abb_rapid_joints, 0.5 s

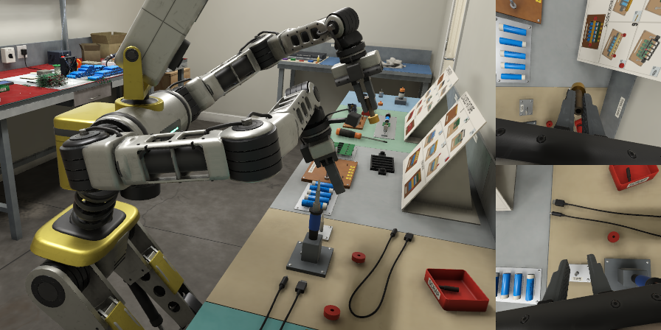R joints 102 9 -86 93 -105 89 77, 481 47 135, 45 5 -89, 12 -99 0, 28. L joints 127 42 -99 84 -82 90 123, 535 234 277, 42 1 -91, 90 -14 42, 11. Torso joints 275. Base. Camera 465 -912 517, -18 92 -35, 98 21 5
T_ROB_R: MoveAbsJ [101.9,8.8,-86.2,92.6,-104.6,88.9,76.9], vmax, fine, tool0;
T_ROB_R: g_MoveTo 27.8;
T_ROB_L: MoveAbsJ [127.0,42.0,-99.3,84.0,-81.6,90.0,123.0], vmax, fine, tool0;
T_ROB_L: g_MoveTo 11.2;
Set_torso [275.0];
Set_base [0.0,0.0,0.0];

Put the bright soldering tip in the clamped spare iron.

T_ROB_R: MoveAbsJ [97.1,5.9,-89.9,95.7,-108.0,87.2,83.9], vmax, fine, tool0;
T_ROB_L: g_MoveTo 0.0;
Set_base [-0.2,0.0,0.0];
